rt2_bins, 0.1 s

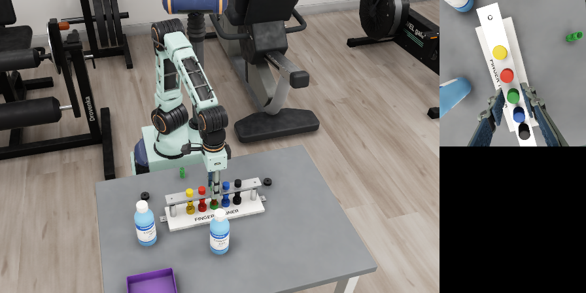R 408 73 1003, 0 0 -100, -100 0 0, 36. Base. Camera 1325 -162 2034, -72 20 -67, 26 97 1

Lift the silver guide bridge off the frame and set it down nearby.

0 124 127 135 128 128 128 205 128 128 128
